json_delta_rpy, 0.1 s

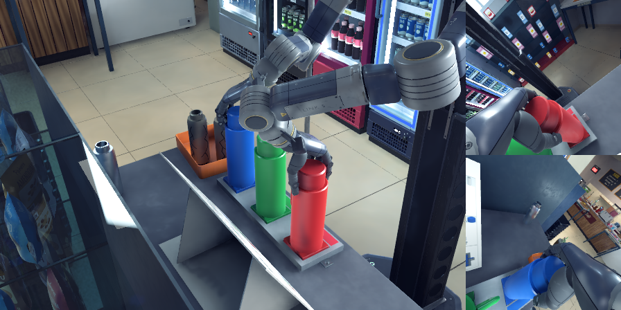R 473 -188 204, 1 0 -100, 68 -74 1, 67, tips 6 5 124, 25 85 125, 6 88 126, -12 82 122, -27 83 109. L 457 108 205, 0 -1 -100, 100 1 0, 66, tips 26 -8 124, 19 -91 125, 3 -88 125, -12 -84 122, -27 -85 109. Base. Camera 955 800 844, -35 -75 -55, -89 46 -6

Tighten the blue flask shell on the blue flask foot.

{"right": {"position": {"x": 0.3, "y": -0.2, "z": -0.1}, "rotation": {"roll": -0.1, "pitch": 0.0, "yaw": 0.2}, "grip": 0.54, "thumb": {"thumb_x": -3.3, "thumb_y": -8.4, "thumb_z": 4.9}, "index": {"index_x": 0.4, "index_y": 4.1, "index_z": 1.1}, "middle": {"middle_x": 0.4, "middle_y": 3.6, "middle_z": 1.1}, "ring": {"ring_x": -0.1, "ring_y": 1.7, "ring_z": 0.0}}, "left": {"grip": 0.53, "thumb": {"thumb_x": 2.2, "thumb_y": 7.1, "thumb_z": 4.5}, "index": {"index_x": -0.2, "index_y": -5.0, "index_z": 2.0}, "middle": {"middle_x": 0.0, "middle_y": -2.7, "middle_z": 0.6}}}
